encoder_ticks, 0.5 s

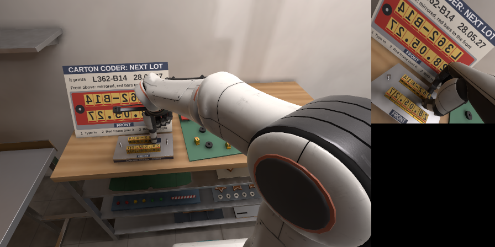R joints -28 2 113 -31 44 24, 548 240 46, -11 -2 -99, 99 9 -12, 10, tips 31 36 178, 29 72 175, 9 62 105, -14 57 94, -31 56 87. Torso joints 381. Base. Camera 24 152 593, 73 -5 -68, -7 -100 0
1725,2073,3337,1700,2547,2322,10,31,36,178,29,72,175,9,62,105,-14,57,94,-31,56,87,381,0,0,2048

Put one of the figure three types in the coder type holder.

1725,2073,3337,1701,2548,2321,20,29,33,178,29,80,178,9,61,106,-14,57,94,-31,55,87,381,0,0,2048
